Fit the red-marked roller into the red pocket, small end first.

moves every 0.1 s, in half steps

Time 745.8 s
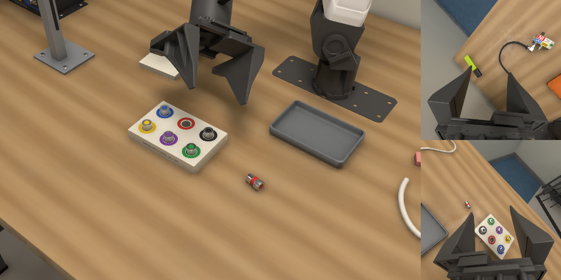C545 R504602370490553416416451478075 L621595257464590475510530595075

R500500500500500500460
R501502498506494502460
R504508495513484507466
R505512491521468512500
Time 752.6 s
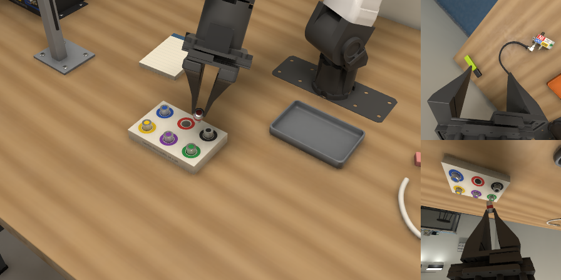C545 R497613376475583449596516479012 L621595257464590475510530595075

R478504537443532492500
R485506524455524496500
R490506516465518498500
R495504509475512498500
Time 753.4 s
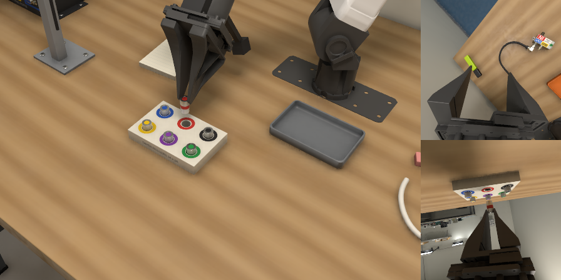C545 R493615383465561429590499455012 L621595257464590475510530595075

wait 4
R506508500499498497500
R511514500499496496500
R507528498
R501536496498496499500
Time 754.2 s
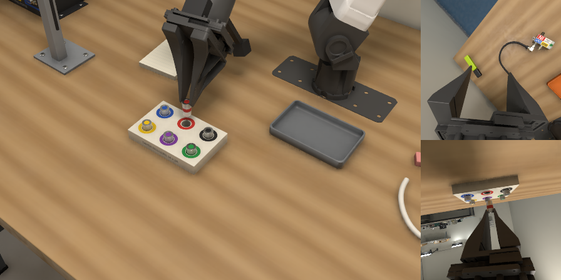C545 R494617383467562429590498457012 L621595257464590475510530595075

R499532497
R499520497
R499514497
R503516499
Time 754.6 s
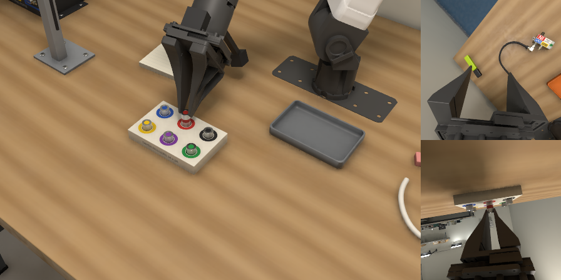C545 R493621383467561428590499457012 L621595257464590475510530595075

hold
R503506499
hold
hold
R501510503500502500500
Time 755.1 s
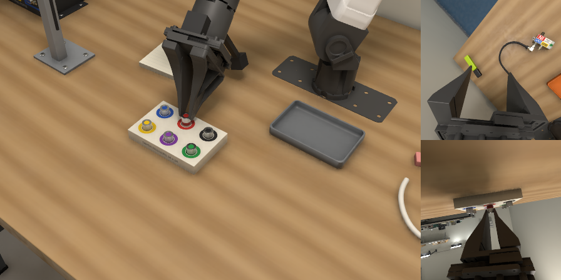C545 R493623383467561428591499457012 L621595257464590475510530595075

R501516504502502501500
R501518504503502499500
R501518504
hold
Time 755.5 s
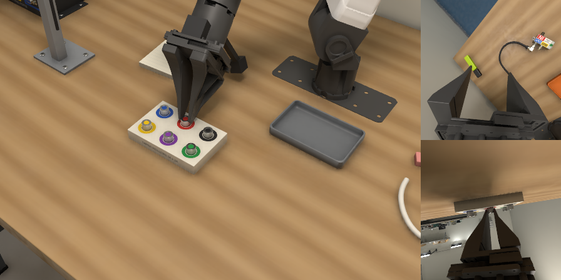C545 R493624383467561428590499457012 L621595257464590475510530595075

hold
hold
R501512503503502499510
R499510502503502499508
R499508504
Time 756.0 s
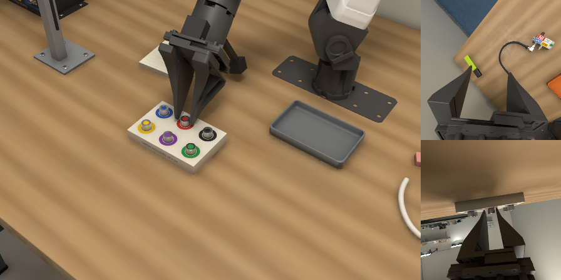C545 R492624383466561428590500457020 L621595257464590475510530595075

R501502503
R501494503
R499482504502502501500
R499464504499500502500
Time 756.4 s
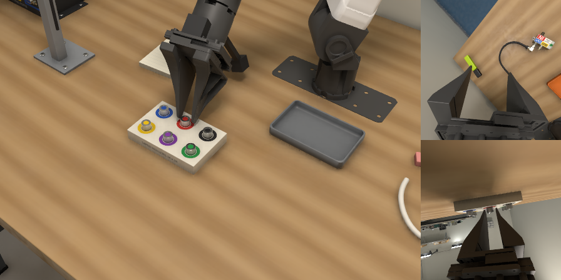C545 R493623383467561428590499457020 L621595257464590475510530595075

R499446504499498504529
R502430513497498503500
R505422523
R509424529
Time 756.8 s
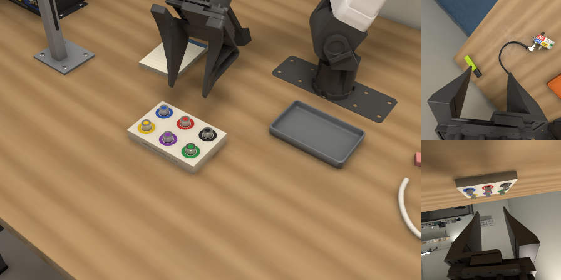C545 R494611386467560428590499457049 L621595257464590475510530595075

R513436528
R510458519
hold
hold
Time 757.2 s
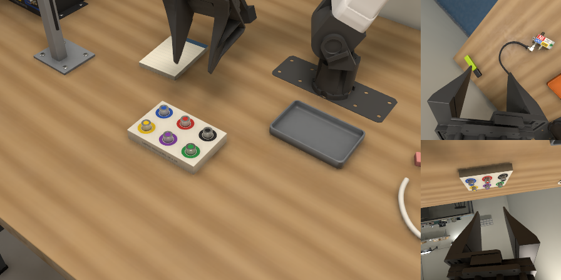C545 R496605389467561428591498457049 L621595257464590475510530595075

hold
hold
hold
hold
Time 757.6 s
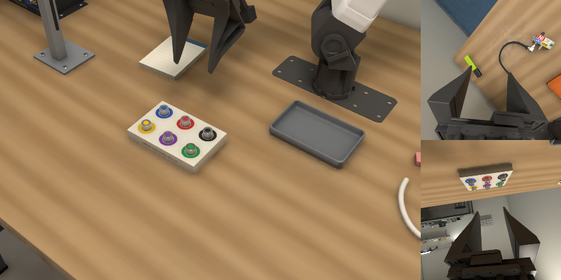C545 R496605389467561428591498457049 L621595257464590475510530595075

hold
hold
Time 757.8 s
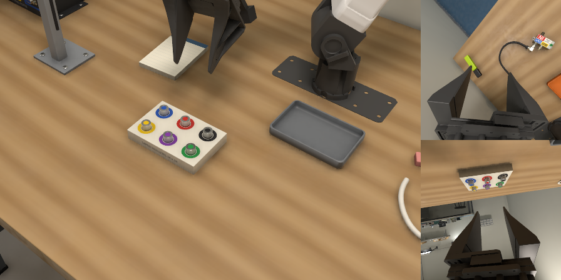C545 R496605389467561428591499457049 L621595257464590475510530595075

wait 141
R500494500
done
